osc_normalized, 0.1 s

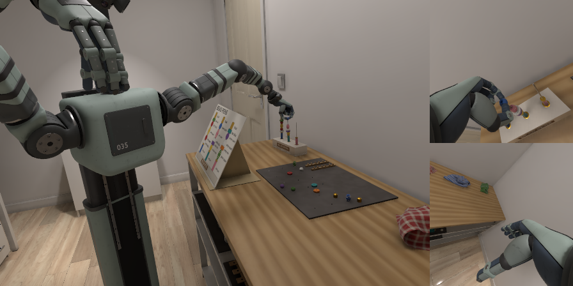R 517 -221 467, 0 0 -100, 100 0 0, 81, tips 13 -10 103, 18 89 104, 3 90 105, -11 90 102. L 142 829 163, 17 -4 -98, -25 -97 -1, 5, tips 15 -26 90, 16 -49 92, 6 -37 54, -8 -35 48. Base. Camera 886 -377 482, -70 65 -28, 70 71 -9

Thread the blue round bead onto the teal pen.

[-0.003, 0.002, 0.002, 0.000, 0.000, 0.000, -1.00, 0.000, 0.000, 0.000, 0.000, 0.000, 0.000, 0.000, 0.000, 0.000, 0.000, 0.000, 0.000, 0.001, 0.003, -0.019, 0.000, 0.000, 0.000, 1.00, 0.000, 0.000, 0.000, 0.000, 0.000, 0.000, 0.000, 0.000, 0.000, 0.000, 0.000, 0.000, 0.000, 0.000, 0.000]
